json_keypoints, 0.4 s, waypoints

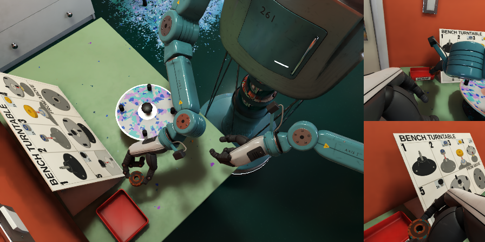R 601 -61 95, 64 30 -71, 42 -91 0, 23, tips 16 20 124, 16 71 125, 6 45 63. L 390 58 152, 3 -71 -71, -100 -4 0, 17, tips 16 -25 124, 15 -70 126, 7 -44 74. Base. Camera 676 135 899, -33 -25 -91, -67 74 4
{"right": {"points": [523.6, -96.2, 180.2, 591.8, -41.3, 95.4, 609.6, -80.0, 95.4], "thumb": [16.3, 20.3, 124.1], "index": [15.9, 71.2, 125.1], "middle": [6.4, 44.6, 62.8]}, "left": {"points": [387.4, 143.3, 236.9, 372.0, 57.8, 152.2, 408.9, 59.1, 152.2], "thumb": [15.6, -24.7, 124.3], "index": [14.9, -69.6, 125.8], "middle": [6.7, -43.6, 74.0]}, "base": [0.0, 0.0, 0.000]}

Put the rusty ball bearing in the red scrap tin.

{"right": {"points": [511.0, -134.7, 181.0, 585.6, -92.3, 96.0, 595.2, -117.8, 96.1], "thumb": [18.1, 38.4, 120.1], "index": [17.1, 53.3, 120.1], "middle": [6.4, 44.6, 62.7]}, "left": {"points": [387.2, 143.7, 237.2, 372.1, 58.2, 152.4, 408.7, 59.5, 152.5], "thumb": [15.8, -24.8, 124.3], "index": [14.8, -69.3, 125.8], "middle": [6.6, -43.4, 73.7]}, "base": [3.6, 3.0, 0.062]}
